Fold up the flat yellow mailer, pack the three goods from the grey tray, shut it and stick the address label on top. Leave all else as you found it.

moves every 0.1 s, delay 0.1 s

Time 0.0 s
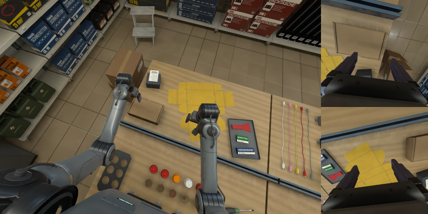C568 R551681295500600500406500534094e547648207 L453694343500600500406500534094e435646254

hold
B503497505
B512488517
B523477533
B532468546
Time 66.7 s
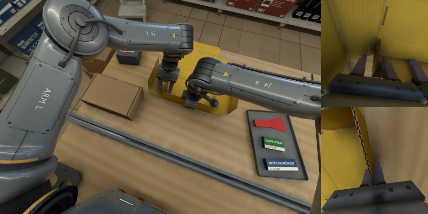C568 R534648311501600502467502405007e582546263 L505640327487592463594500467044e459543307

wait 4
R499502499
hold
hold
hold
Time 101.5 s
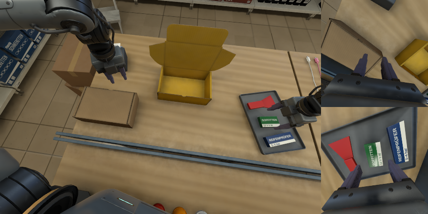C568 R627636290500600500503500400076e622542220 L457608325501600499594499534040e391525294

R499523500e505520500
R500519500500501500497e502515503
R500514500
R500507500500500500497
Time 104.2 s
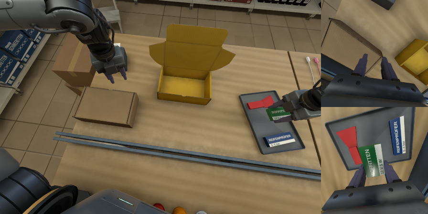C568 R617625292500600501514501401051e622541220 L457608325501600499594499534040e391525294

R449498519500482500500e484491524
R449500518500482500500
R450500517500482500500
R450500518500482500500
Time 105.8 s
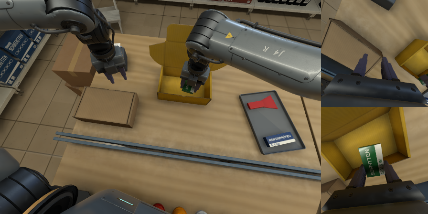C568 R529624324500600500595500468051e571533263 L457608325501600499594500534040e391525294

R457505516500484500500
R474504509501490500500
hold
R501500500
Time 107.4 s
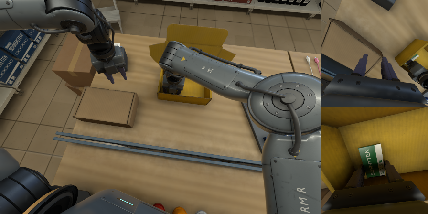C568 R514649329500600500599500486064e553550271 L457608325501600499594500534040e391525294

R500500500
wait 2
R500477500
R501455500500500500504
R506447498500501500500e507465490
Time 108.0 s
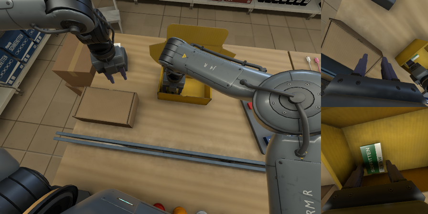C568 R514642329500600501599500486065e554548271 L457608325501600499594500534040e391525294

R512453493499504500500e513469489
R526467486499508500500e529476487
R539482480500511500500e544484485
R547493477500513500500e550491483
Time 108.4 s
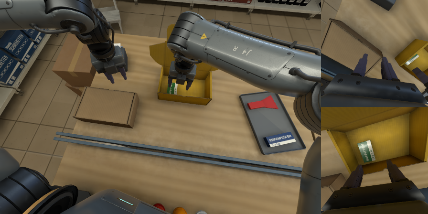C568 R523624325500600501597500478069e561535266 L457608325501600499594499534040e391525294

R548498476500514500500e549495481
R547500476499514500500
R547500476499514500500
R548501477500514500500
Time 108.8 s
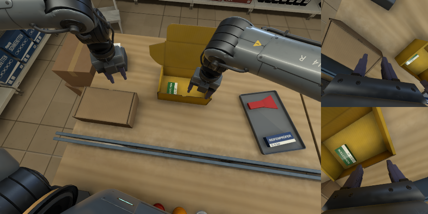C568 R544623314500600500591500458069e583532258 L457608325501600499594499534040e391525294

R548501477500514500500
R547500476499514500500
R547500476499514500500e533499469
R547500477500514500500
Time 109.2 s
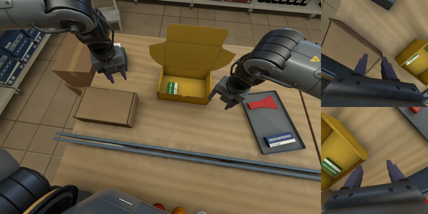C568 R564623304500600500579500439069e601533246 L457608325501600499594499534040e391525294

R548500477500514500500
R547500476500514500500
R547500476500514500500
R547500476499514500500e520504467
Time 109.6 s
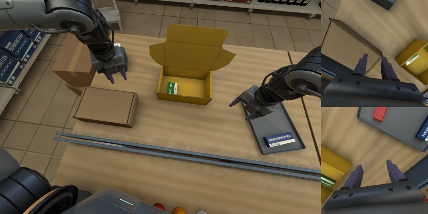C568 R585623294500600501565501424069e614535231 L457608325501600499594499534040e391525294

R547500476499513500500e517504468
R548500477500513499500e516506467
R548500476500514499500e515508467
R547500476500514500500e513509469
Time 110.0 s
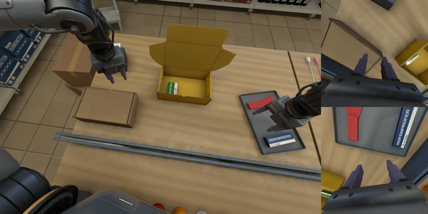C568 R606623283500600500547500412069e623537216 L457608325501600499594499534040e391525294

R547500477500514500500e511510470
R547502477500514500500e508509474
R545507478500513500500
R533522483500510499500
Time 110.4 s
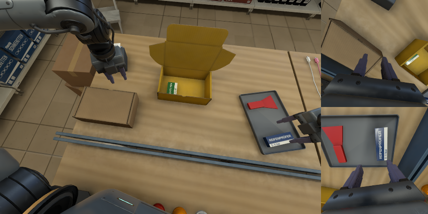C568 R627624273499600501528501404069e628541202 L457608325501600499594499534040e391525294

R519535490499506499500
R508526496
R502509500
hold
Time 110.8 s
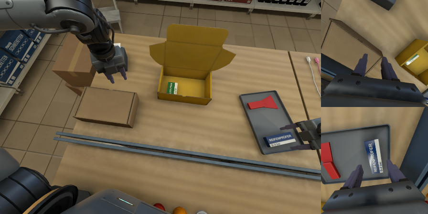C568 R635635269500600500520500402069e630547199 L457608325501600499594500534040e391525294

R500500500
R500502500501500500497
R503511499
R506520499
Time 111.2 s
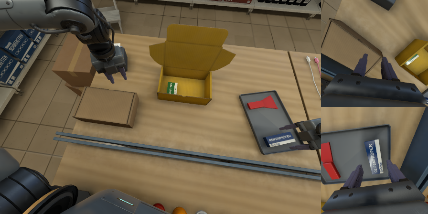C568 R635636269500600501520501402069e630547198 L457608325501600499594500534040e391525294

R504524499
R501523500
R500519500500500500497
R500514500
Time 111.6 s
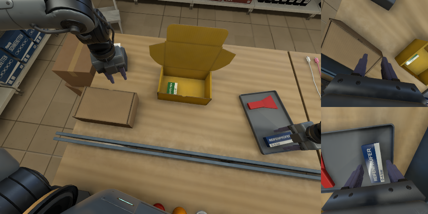C568 R636646269500600500520500402063e630551200 L457608325501600499594500534040e391525294

R500507500500500500497
hold
R500500500500500500497
hold
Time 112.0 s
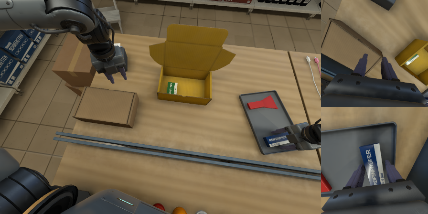C568 R636648269500600500520500402057e630552200 L457608325501600499594500534040e391525294

R500500500500500500497
hold
R500500500500500500497
hold
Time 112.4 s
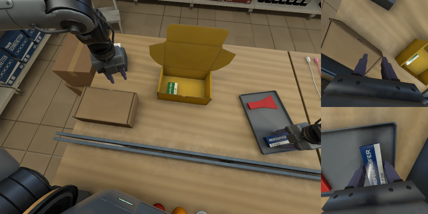C568 R636648269500600500520500402051e630552200 L457608325501600499594500534040e391525294

R500500500500500500497
hold
R500500500500500500497
hold
